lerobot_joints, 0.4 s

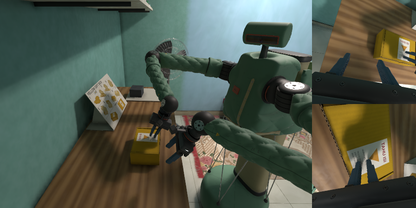R joints 100 25 -106 115 70 -84 23, 711 17 91, 39 -14 -91, 86 -31 41, 15. L joints 78 68 -75 126 73 -63 44, 714 267 169, 49 -32 -81, -33 -93 17, 70. Torso joints 584. Base. Camera 939 815 689, -26 -86 -44, -96 29 0
{"right_j1.pos": 100.1, "right_j2.pos": 25.0, "right_j3.pos": -106.5, "right_j4.pos": 114.9, "right_j5.pos": 69.7, "right_j6.pos": -83.6, "right_j7.pos": 22.7, "right_grip.pos": 13, "left_j1.pos": 77.7, "left_j2.pos": 67.8, "left_j3.pos": -74.6, "left_j4.pos": 126.0, "left_j5.pos": 72.7, "left_j6.pos": -63.2, "left_j7.pos": 43.8, "left_grip.pos": 64, "t1.pos": 584.2, "forward.pos": 0.0, "left.pos": 0.0, "turn_left.pos": 0.0}

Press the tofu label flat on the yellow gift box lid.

{"right_j1.pos": 101.0, "right_j2.pos": 25.8, "right_j3.pos": -106.7, "right_j4.pos": 111.8, "right_j5.pos": 70.8, "right_j6.pos": -82.3, "right_j7.pos": 18.9, "right_grip.pos": 14, "left_j1.pos": 77.9, "left_j2.pos": 67.8, "left_j3.pos": -74.5, "left_j4.pos": 126.0, "left_j5.pos": 72.9, "left_j6.pos": -63.4, "left_j7.pos": 43.7, "left_grip.pos": 64, "t1.pos": 582.2, "forward.pos": 0.0, "left.pos": 0.0, "turn_left.pos": 0.0}
